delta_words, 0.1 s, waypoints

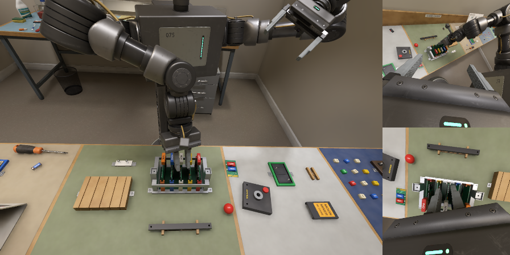R 8 493 316, 9 94 -32, -93 -4 -38, 24. L 278 167 526, -66 58 -47, -72 -33 60, 110. Base. Camera 639, 5 71 70, 100 -7 0

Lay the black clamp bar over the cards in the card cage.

R near 30 tipaway 2 ccw 16 tipleft 1 L right 0 B500500500
